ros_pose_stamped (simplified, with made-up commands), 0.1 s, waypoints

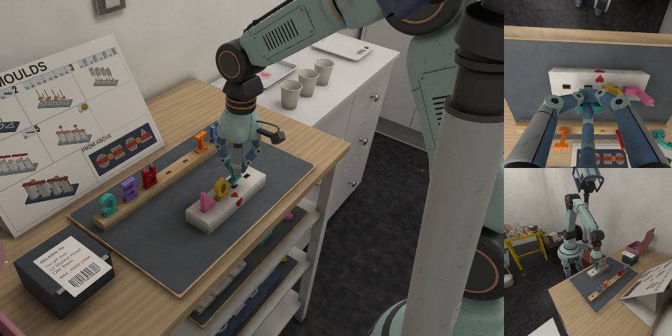R 423 110 97, -2 1 -100, 18 98 1, 5, tips 0 -6 146, 5 3 146, -17 10 146. Base. Camera -165 550 691, 60 -49 -63, -60 -80 5
pose: {position: {x: 0.4231, y: 0.1102, z: 0.0971}, orientation: {x: -0.092, y: -0.996, z: -0.004, w: 0.012}}
gripper: {position: 0.0049}
thumb: {thumb_x: 0.0000, thumb_y: -0.0064, thumb_z: 0.1457}
index: {index_x: 0.0049, index_y: 0.0031, index_z: 0.1458}
middle: {middle_x: -0.0166, middle_y: 0.0096, middle_z: 0.1458}
base: {forward: 0.0000, left: 0.0000, turn_left: 0.000}

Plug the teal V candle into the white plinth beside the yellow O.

pose: {position: {x: 0.4229, y: 0.1106, z: 0.0938}, orientation: {x: -0.092, y: -0.996, z: -0.004, w: 0.011}}
gripper: {position: 0.0015}
thumb: {thumb_x: 0.0000, thumb_y: 0.0070, thumb_z: 0.1383}
index: {index_x: -0.0142, index_y: -0.0082, index_z: 0.1314}
middle: {middle_x: 0.0026, middle_y: -0.0014, middle_z: 0.1345}
base: {forward: -0.0006, left: -0.0002, turn_left: 0.000}
